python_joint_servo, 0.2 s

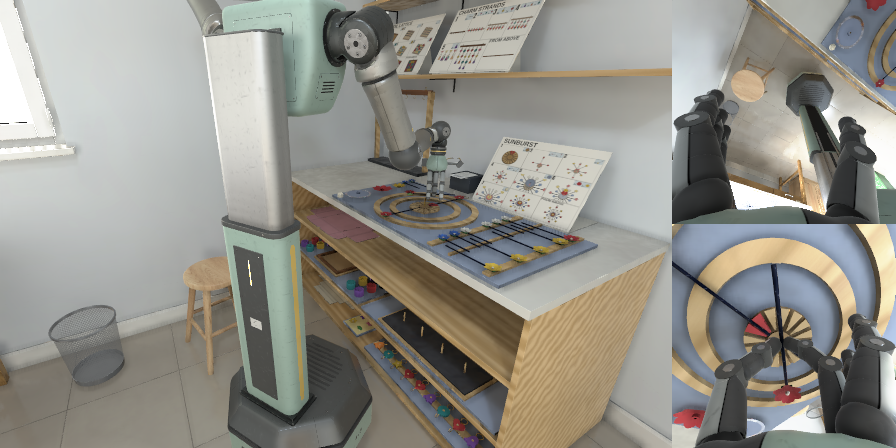R joints 21 11 -13 78 46 -110 124, 540 -301 888, -12 -3 -99, -94 -32 12, 0, tips 0 -12 145, 23 78 145, 0 6 146, -23 78 145. L joints 161 52 -139 121 -84 39 -127, 410 330 1315, 0 0 -100, 0 -100 0, 126, tips 0 76 145, 23 -74 147, 0 -74 147, -23 -74 147. Torso joints 888. Base. Camera -786 -691 1308, 78 50 -38, 54 -84 -2
right.servo_j([0.374, 0.190, -0.230, 1.366, 0.794, -1.916, 2.172])
right.gripper.move(0.000)
right.move_thumb(0.000, -0.012, 0.145)
right.move_index(0.023, 0.078, 0.145)
right.move_middle(0.000, 0.006, 0.146)
right.move_ring(-0.023, 0.078, 0.145)
left.servo_j([2.818, 0.909, -2.421, 2.116, -1.463, 0.681, -2.212])
left.gripper.move(0.126)
left.move_thumb(0.000, 0.076, 0.145)
left.move_index(0.023, -0.074, 0.147)
left.move_middle(0.000, -0.074, 0.147)
left.move_ring(-0.023, -0.074, 0.147)
torso.move(0.888)
base.move(0.000, 0.000, 0.000)

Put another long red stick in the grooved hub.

right.servo_j([0.468, 0.113, -0.317, 1.240, 0.957, -1.916, 2.480])
right.move_thumb(0.000, -0.006, 0.142)
right.move_middle(0.000, -0.004, 0.143)
left.servo_j([2.819, 0.910, -2.421, 2.116, -1.463, 0.681, -2.212])
